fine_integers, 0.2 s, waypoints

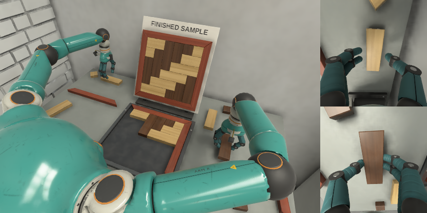R 562 -330 39, 0 0 -100, -30 96 0, 39, tips 0 -29 145, 12 27 146, -12 27 146. L 588 456 53, -1 0 -100, 97 24 -1, 53, tips 0 36 145, 12 -34 147, -12 -34 147. Base. Camera -3 -403 680, 59 45 -66, 63 -78 3
56196,-32967,3926,-4692,31027,-49,3912,0,-2883,14493,1152,2737,14617,-1151,2742,14635,58837,45577,5269,-19271,-24727,167,5285,0,3561,14527,1152,-3431,14654,-1152,-3437,14666,0,0,0

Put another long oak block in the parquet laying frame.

54861,-31800,6374,-4707,31046,-66,2414,0,-1124,13963,1152,1433,14317,-1152,1320,14236,58835,45588,5224,-19272,-24729,166,5338,0,3586,14530,1152,-3498,14658,-1151,-3471,14671,-2,3,0
